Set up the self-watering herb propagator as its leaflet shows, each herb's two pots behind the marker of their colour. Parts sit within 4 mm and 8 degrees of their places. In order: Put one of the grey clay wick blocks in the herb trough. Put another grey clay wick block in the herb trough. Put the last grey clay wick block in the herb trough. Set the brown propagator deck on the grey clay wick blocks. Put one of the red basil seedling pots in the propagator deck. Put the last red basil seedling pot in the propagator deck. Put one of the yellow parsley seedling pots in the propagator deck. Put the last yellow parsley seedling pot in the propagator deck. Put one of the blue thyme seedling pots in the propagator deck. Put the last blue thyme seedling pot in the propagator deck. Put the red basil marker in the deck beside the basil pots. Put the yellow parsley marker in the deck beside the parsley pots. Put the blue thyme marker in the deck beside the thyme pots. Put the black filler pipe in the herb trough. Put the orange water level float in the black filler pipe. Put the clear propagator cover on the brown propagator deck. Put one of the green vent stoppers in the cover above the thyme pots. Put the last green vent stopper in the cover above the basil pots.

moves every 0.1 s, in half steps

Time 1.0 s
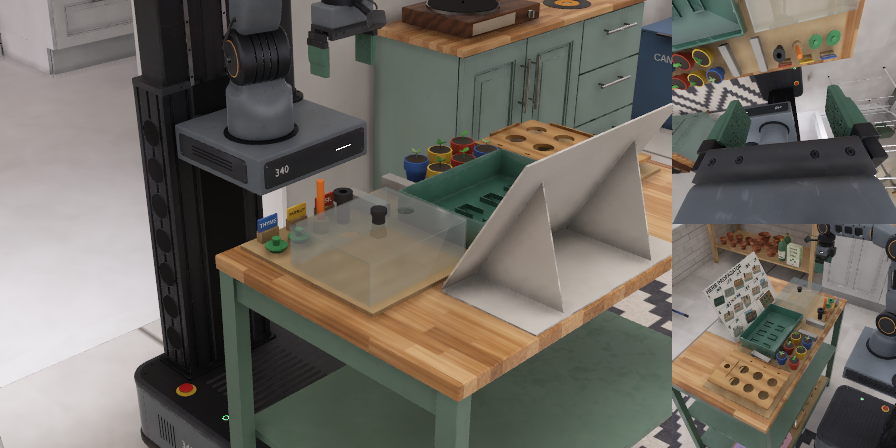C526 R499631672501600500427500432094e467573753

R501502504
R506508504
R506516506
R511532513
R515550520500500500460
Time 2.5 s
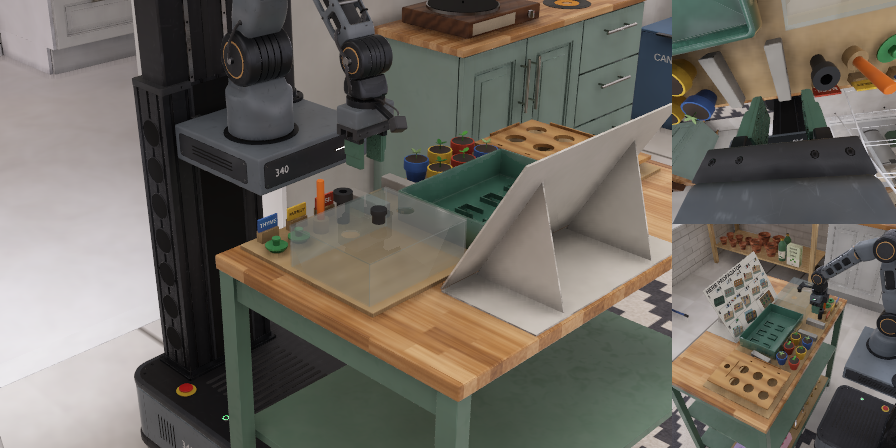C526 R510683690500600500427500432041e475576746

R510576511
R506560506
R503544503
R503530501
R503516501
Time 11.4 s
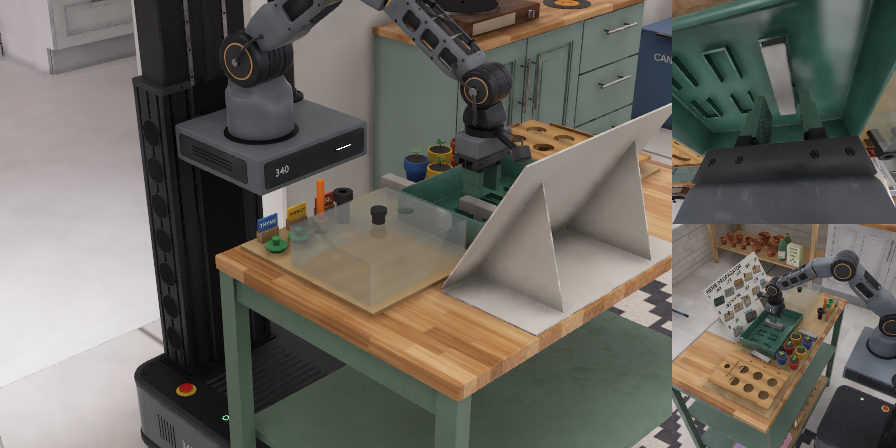C526 R561690680501600500427501432035e507600729

R447474549
R432484563
R424492570
R422500570
R426506569
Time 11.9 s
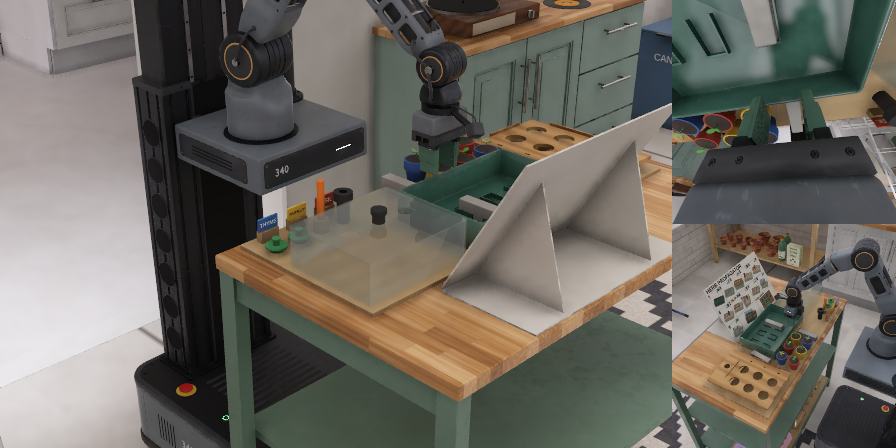C526 R541686697501600500427501432041e495585740

R429512566
R441518556
R455524542
R475532525
R491536511
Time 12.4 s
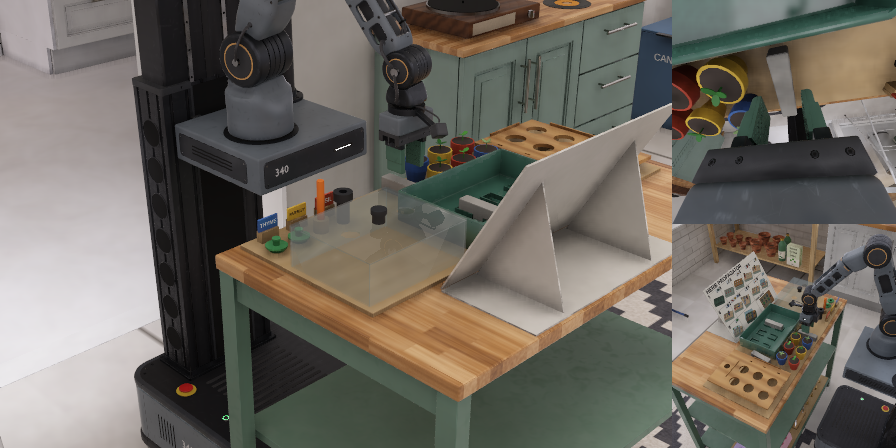C526 R529692708501600500427501432041e487579746

R499534504
R501524502
R503514501
hold
hold
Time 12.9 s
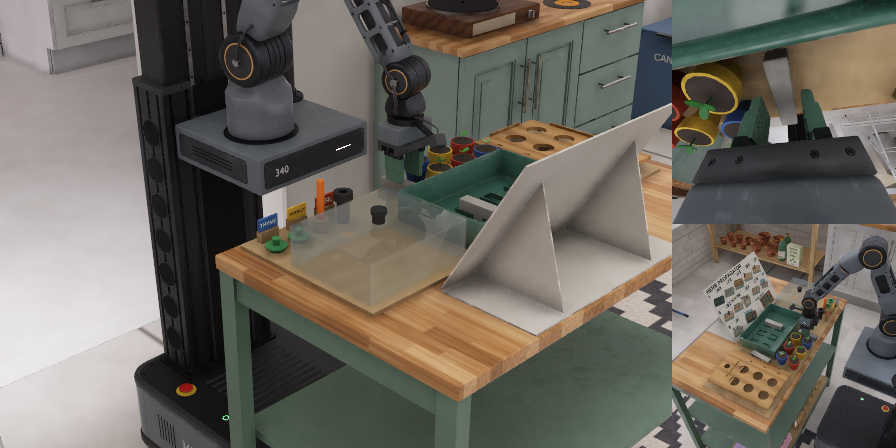C526 R529696708500600500427500432041e490581744

hold
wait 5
R503510501
R503518501
R503526501
R503530501498500501460
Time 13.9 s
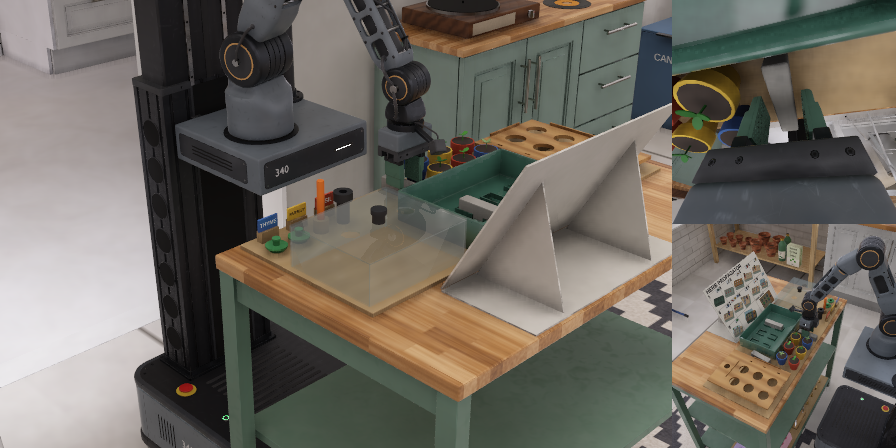C526 R529699708500600500426500432041e491582743

R503526501
R503516501
R503508503
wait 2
R503504501
hold
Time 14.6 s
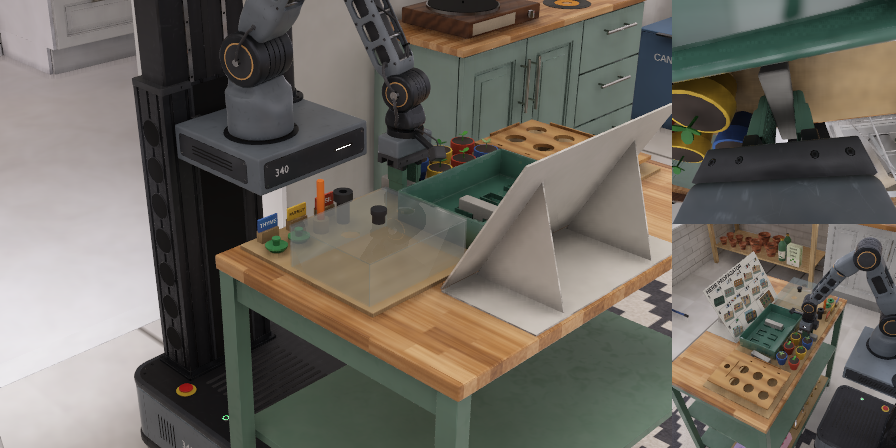C526 R529702708500600500427500432024e493583742

hold
R503494501
R503480501
R503458501
R505438503
